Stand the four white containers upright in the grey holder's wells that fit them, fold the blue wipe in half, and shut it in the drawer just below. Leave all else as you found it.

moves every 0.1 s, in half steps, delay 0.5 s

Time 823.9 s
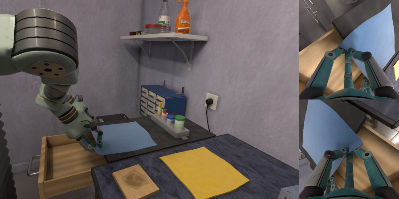C516 R454593393546585525425553460000t500492648i506505648m495505648e453504327 L436593426546585525575447540000t500504647i509494649m496494647e381504463

R436490466484500529500 L433490464484498529500e493496505
R444492471488500524500 L444492469486500525500e494498503
R458492479491500518500 L458494477489500518500
R475494486 L476496488494500511500
R489496494497500505500
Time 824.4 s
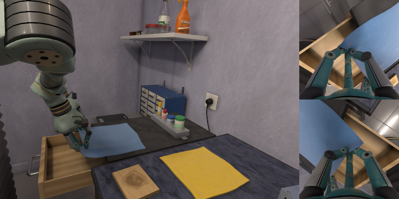C516 R442591386529594516417533456000t500492648i506505648m495505648e453499325 L424591420529594516583467544000t500504647i509494649m496494647e379500464

R495498497
L498498498
hold
hold
hold
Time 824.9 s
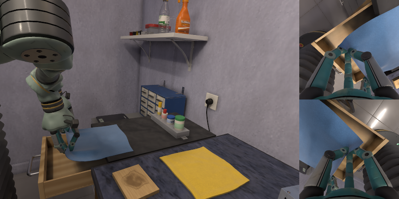C516 R432590381516598509413518454000t500492648i506505648m495505648e453498323 L415590415516598508587482546000t500504647i509494649m496494647e378499465

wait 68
R495498497 L491498495
R493498497 L485498492
R493498495 L485498492
hold
hold
hold
hold
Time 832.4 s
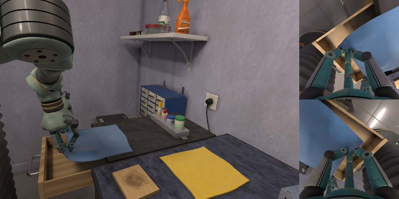C516 R432590381516598508413518454000t500492648i506505648m495505648e453498323 L414590415515599508587483546000t500504647i509494649m496494647e378499465

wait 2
R505478503498500502500 L505478503
R513460508 L513458508498500502500
R531438517499500504500 L531436515497500505500
R542430523497500507500 L544428523497500507500
R560434533 L562434532497500507500
R571446539497500507500 L576446540497500507500
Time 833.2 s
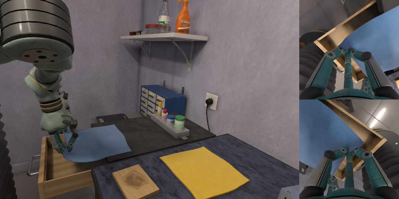C516 R432590381515598508413518454000t500492648i506505648m495505648e453498323 L413590414515599508587483546000t500504647i509494649m496494647e378499465

R582464543 L587464547497500505500
R589476546497500505500 L591476548497500505500
R587492547 L589492548
R584504545497500505500 L585504547499500504500
R580520542 L580518544499500504500
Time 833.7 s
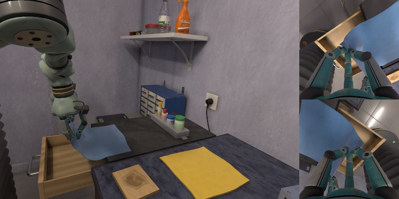C516 R440578385512599507413514453000t500492648i506505648m495505648e452491320 L421578418512599507588487546000t500504647i509494649m496494647e375492466

R575528538499500504500 L578528540
R564538532 L566538534498500502500
R549544526498500502500 L553542528498500502500
R535550518 L540546522
R525552514498500502500 L529550517
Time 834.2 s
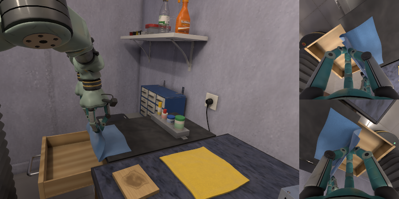C516 R457575395508600504412509453000t500492648i506505648m495505648e451492325 L439575428508600505588491547000t500504647i509494649m496494647e378492463

R516548510 L522548513498500500500
R511540506 L516542510
R504526501 L509526505
R502512500
R498502498
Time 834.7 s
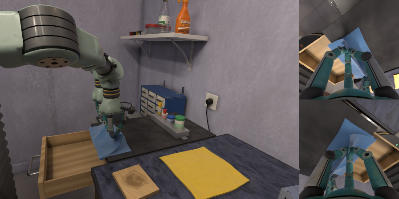C516 R469584401506600503412506453000t500492648i506505648m495505648e451501334 L452584435505600503588494547000t500504647i509494649m496494647e386501457

hold
hold
hold
hold
hold
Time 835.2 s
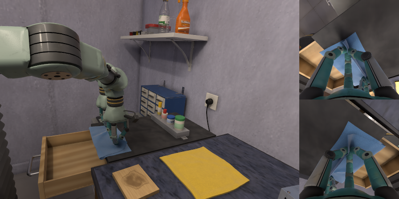C516 R472591402505600503412505453000t500492648i506505648m495505648e451507337 L455591436505600502588495547000t500504647i509494649m496494647e388508455

hold
R502496502t500527481i469481471m532480470 L502496502t500474482i466521469m529520472
R507496503t500504494i491494490m509493489 L507496503t500499495i488508488m506508491
R511496506t500472500i524512500m476512500 L511496506t500530501i520489498m474489500
R513496506t500460499i532517500m463520499 L513496506t500541501i531483498m461481500
R513496508t500461500i539522501m460522501 L513494506t500538500i539478500m459479501
R513494506t500479499i524514500m477514499 L513494506t500523498i523486500m476487500
R513494508t500494499m491505499 L513494508i510494499m491495499
R515494508t500499500i503502500 L516496510t500504500i502499500m499499500
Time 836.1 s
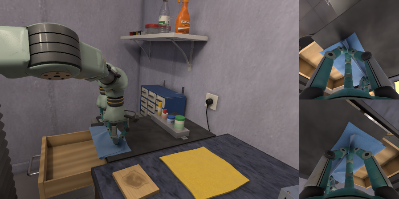C516 R472591403505600503412506453000t500491647i506504647m494504647e450508337 L456591437505600502588495547000t500505647i509494649m496494647e389508454

R518496511 L520496509
R522496511 L524496510
R524496512 L526494512
R526496512 L525492514
R524494512 L522490513
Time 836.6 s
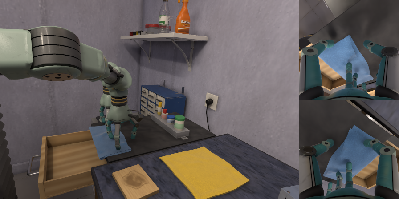C516 R475591404505600503412505453085t500449646i543525647m457525646e450509339 L459591439505600502588495547085t500550646i544475646m456475647e390509452

R522488511 L520486511502500498500
R516474510501500496500 L515472508503500495500
R511458504503500493500 L509456507505500493500
R500450500505500491500 L494450499507500491500
R484452490506500489500 L476456490506500489500
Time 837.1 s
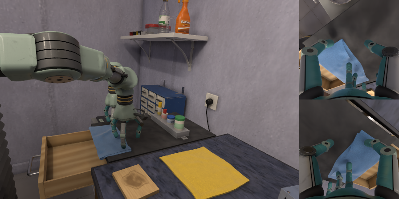C516 R480591407505600503412505453085t500449646i544525647m456525646e448511344 L464591441504600502588495547086t500551647i544475646m456475647e393512447

R458468477506500487500 L449472476506500487500
R436482466508500487500 L431488465506500487500
R416494455508500487500 L412498456508500487500
R404498449510500484500 L402500449508500485500
R400500446510500484500 L396500446508500485500
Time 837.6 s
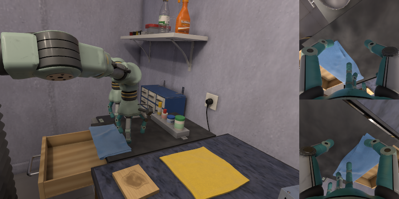C516 R484585409507600504412508453085t500449646i544525647m456525646e447509346 L468585443507600504588492547086t500551647i544475646m456475647e394509445

R398500446510500484500e506464452 L396502444508500485500e463466532
R409500454508500487500 L409502450506500487500
R427500463506500489500 L429500461506500489500
R453498475 L453500475
hold
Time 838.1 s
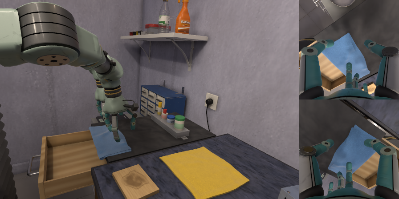C516 R472582403517598509414520454085t500449646i544525647m456525646e451499332 L455582437517598510586480546086t500551647i544475646m456475647e384499458

hold
hold
R498500498500500500500 L496500499500500500500
R493510497503500493500 L491510495503500493500
R487526494506500487500 L487524494506500487500
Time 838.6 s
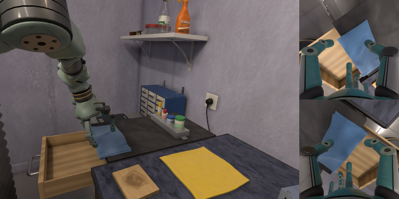C516 R456582394527595515416531455085t500449646i544525647m456525646e452493324 L438582427527595515584469545086t500551647i544475646m456475647e378494463

R480544489511500478500 L480544491511502480500
R478556487514500473500 L480556489516502473500
R484562490516500471500 L485562492517502471500
R493560497517500471500 L493560495517500469500
R505550503516500473500e501550528 L506548501514500473500
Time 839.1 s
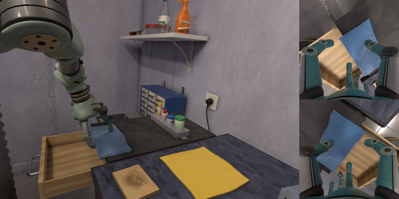C516 R455582393528595515416532455085t500449646i544525647m456525646e452493324 L437582427528595515584468545086t500551647i544475646m456475647e378494464

R511536508513500480500 L513536506511500478500
R523520515508500487500 L524520512
R531508517503500493500 L531510515e504516497
R533502519 L535502518e502506498
R531498517 L531498517
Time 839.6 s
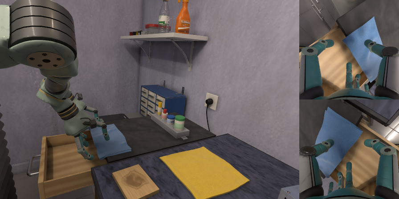C516 R453593392544587523423550459085t500449646i544525647m456525646e453501327 L434593426544587524577450540086t500551647i544475646m456475647e381502462

R522498511 L520496513
R511496504
hold
hold
R498494498t500504500i497498500m504498500 L498496498t500496500i496502500m504502500
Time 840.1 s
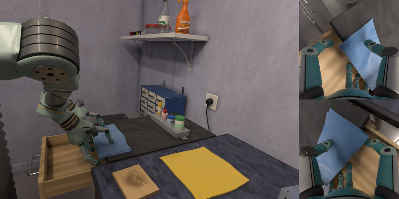C516 R458599395552581528429559462085t500449646i544525647m456525646e453507330 L440599428551581528572442538086t500551647i544475646m456475647e384507461

R496492499t500505500i496497500 L495494497t500495500i495502500
R496490499t500505500m504498500 L495490497t500495500m504503500
R495490497t500505500i496497500m504498500 L495488497t500495500i496503500m504503500
R495490497t500505500i496498500m504498500 L495488497t500495500i496503500m504503500
R495490497t500505500i495498500m504498500 L495490497t500495500i496503500m504503500
R495492497t500505500i495498500m504498500 L496490499t500495500i496502500m504503500
